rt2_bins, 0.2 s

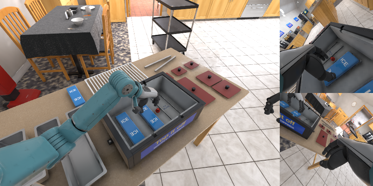R 518 -348 185, 2 1 -100, 82 58 2, 20, tips 15 29 124, 24 64 125, 6 64 125. L 514 87 81, 4 0 -100, -78 63 -3, 59, tips 15 -11 124, 21 -83 125, 4 -86 125. Base. Head 16 46. Camera 143 22 560, 67 19 -72, 27 -96 0

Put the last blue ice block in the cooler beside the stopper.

0 128 128 128 128 128 128 200 128 128 128 128 128 128 128 128 128 129 150 157 128 128 128 103 128 128 128 128 128 128 128 129 128 128 128 128 128 128
